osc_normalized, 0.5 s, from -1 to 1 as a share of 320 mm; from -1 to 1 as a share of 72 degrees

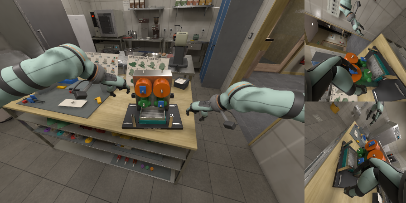R 482 -178 200, 20 -6 -98, 52 85 6, 29, tips 12 11 105, 13 68 106, 5 37 62. L 514 151 300, 38 8 -92, -35 94 -6, 29, tips 12 -11 104, 13 -68 105, 5 -37 62. Base. Camera 157 3 548, 78 3 -63, 3 -100 0

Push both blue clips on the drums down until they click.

[0.000, -0.001, 0.000, 0.000, 0.000, 0.000, 0.29, 0.000, 0.000, 0.000, 0.000, 0.000, 0.000, 0.000, 0.000, 0.000, 0.142, -0.125, 0.001, 0.077, -0.175, -0.197, 0.30, 0.000, 0.000, 0.000, 0.000, 0.000, 0.000, 0.000, 0.000, 0.000, 0.000, 0.000, 0.000]
